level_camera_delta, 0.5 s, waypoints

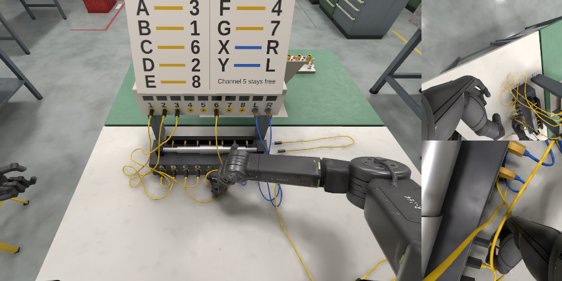R -9 643 318, -78 53 33, 49 85 -22, 0, tips 11 32 89, 16 45 92, 5 38 53, -9 36 47, -18 35 43. L -441 438 231, 92 16 36, 18 -98 0, 23, tips 14 -15 91, 14 -64 92, 6 -37 62, -8 -34 55, -18 -33 50. Base. Head 0 53. Camera 677, 0 79 61, 100 0 0

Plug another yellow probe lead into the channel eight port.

R500498475500500500518t502485501i498519500m500500507r500499505l501498505 L519494499505522506501t500501501i500500500m500500500r500500499l500500500 B501500500
